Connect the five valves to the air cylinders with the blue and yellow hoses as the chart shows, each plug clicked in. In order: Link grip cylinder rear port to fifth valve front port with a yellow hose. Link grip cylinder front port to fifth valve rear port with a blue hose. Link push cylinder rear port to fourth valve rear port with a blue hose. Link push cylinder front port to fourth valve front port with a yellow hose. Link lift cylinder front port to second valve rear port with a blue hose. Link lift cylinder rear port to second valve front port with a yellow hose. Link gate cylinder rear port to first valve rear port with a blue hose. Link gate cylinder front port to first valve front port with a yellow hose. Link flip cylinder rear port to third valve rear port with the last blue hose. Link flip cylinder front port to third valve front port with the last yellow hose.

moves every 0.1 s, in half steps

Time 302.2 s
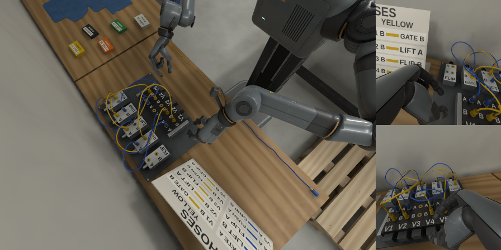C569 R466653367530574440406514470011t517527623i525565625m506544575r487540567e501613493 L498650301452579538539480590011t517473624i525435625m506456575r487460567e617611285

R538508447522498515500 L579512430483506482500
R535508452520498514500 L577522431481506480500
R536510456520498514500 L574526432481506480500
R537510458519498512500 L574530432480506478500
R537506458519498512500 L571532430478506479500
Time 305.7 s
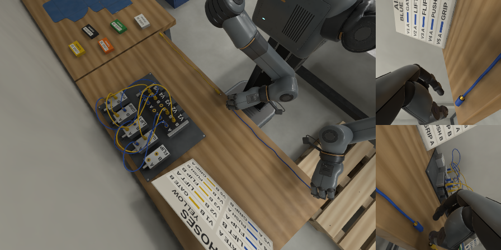C569 R536674342460578548413482455011t517527623i525565625m506544575r487540567e518587376 L613674248543571444565519574011t517473624i525435625m506456575r487460567e664573304

R501532498505500503500e509534494 L497534503490500492500
R500528500e501538498 L497528503492500494500
R500524502e498534500 L499524502
R500522502e495530503 L500522502
R500518500500500500500e497528503 L500518500
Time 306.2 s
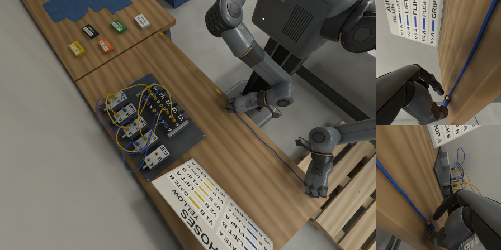C569 R537681342459577549413482455011t517527623i525565625m506544575r487540567e519596375 L612681248545567441566520573011t517473624i525435625m506456575r487460567e662583299

R500516500e499524502 L499514502
Re497516503 L500508502
L500502500
hold
Rt501499501 Lt501501500
Rt501501501i500498500 Lt501497500i500502500
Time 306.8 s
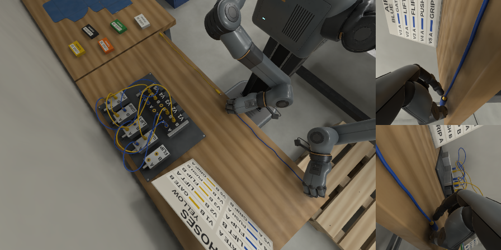C569 R537682342459577549413482455010t516528623i525565625m506544575r487540567e518599376 L612683248545567441566520573010t516472623i525435625m506456575r487460567e662584298

Rt501503500i500496500 Lt501495500i500504500
Rt501504500
Rt501505500i500496500 Lt501495500i500504500
R498502500i499496500 Lt501496500i500504500
Rt501504500 Lt500496500i499504500
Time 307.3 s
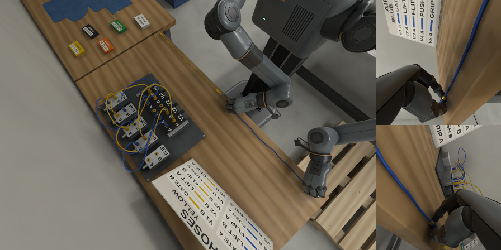C569 R537682342459577549413482455003t516533624i525560625m506544575r487540567e518599376 L612683248545567441566520573001t517466624i525440625m506456575r487460567e662584298

Rt501504500i500495500 Lt500496500i499505500
Rt500504500i499495500 Lt500498499i500502499
Rt501500500i500497500 Lt501495498i499506498m500500499r500500498
Rt501503499i500495498m500500499r500500499 Lt502491497i499509496m500500497r500500497
Rt501507497i499492496m500500497r500500497 Lt501494498i499507497
